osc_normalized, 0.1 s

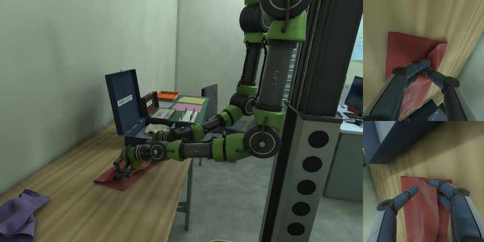R 513 -84 853, 51 -34 -79, -81 14 -57, 21, tips 0 -19 146, 12 19 147, -12 18 147. L 583 126 857, 56 -18 -81, 82 -1 57, 0, tips 0 2 144, 12 4 144, -12 -4 147. Base. Camera 224 885 1356, 15 -94 -31, -98 -17 5

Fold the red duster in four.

[0.000, 0.000, 0.000, 0.000, 0.000, 0.000, 0.67, 0.000, 0.000, 0.000, 0.000, 0.000, 0.000, 0.000, 0.000, 0.000, -0.013, 0.003, 0.013, -0.011, 0.036, 0.033, 0.99, 0.000, 0.000, 0.000, 0.000, 0.000, 0.000, 0.000, 0.000, 0.000, 0.000, 0.000, 0.000]
